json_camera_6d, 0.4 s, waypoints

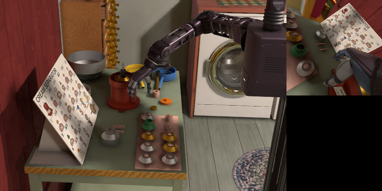R -12 -12 1756, -3 89 46, -89 19 -42, 68, tips 12 -1 105, 20 80 105, 5 80 105, -8 35 54, -18 33 49. Base. Camera 892, 2 -89 -45
{"arm": {"position": [-0.012, -0.012, 1.756], "rotation": [0.459, 0.419, -0.784, -0.888, 0.186, -0.421], "gripper": 0.068, "thumb": [0.012, -0.001, 0.105], "index": [0.020, 0.080, 0.105], "middle": [0.005, 0.080, 0.105], "ring": [-0.008, 0.035, 0.054], "little": [-0.018, 0.033, 0.049]}, "base": [0.000, 0.000, 0.000]}

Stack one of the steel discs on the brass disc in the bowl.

{"arm": {"position": [0.022, 0.053, 1.740], "rotation": [0.460, 0.410, -0.788, -0.887, 0.183, -0.423], "gripper": 0.068, "thumb": [0.013, -0.001, 0.105], "index": [0.020, 0.080, 0.105], "middle": [0.005, 0.080, 0.105], "ring": [-0.008, 0.034, 0.055], "little": [-0.018, 0.033, 0.049]}, "base": [0.000, 0.001, 0.000]}
